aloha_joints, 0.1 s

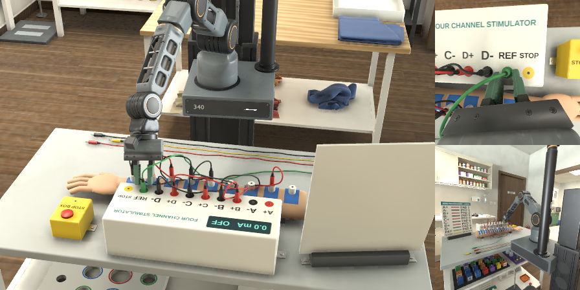R joints 15 46 81 29 24 -44, 684 -124 140, 55 6 -84, 11 -99 0, 21. Torso joints 518. Base. Camera 1871 183 1035, -83 -8 -54, -10 99 0
[0.253, 0.802, 1.422, 0.501, 0.412, -0.770, 0.22, 0.518, 0.000, 0.000, 0.000]

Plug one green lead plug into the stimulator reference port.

[0.256, 0.793, 1.429, 0.499, 0.416, -0.769, 0.22, 0.518, 0.000, 0.000, 0.000]
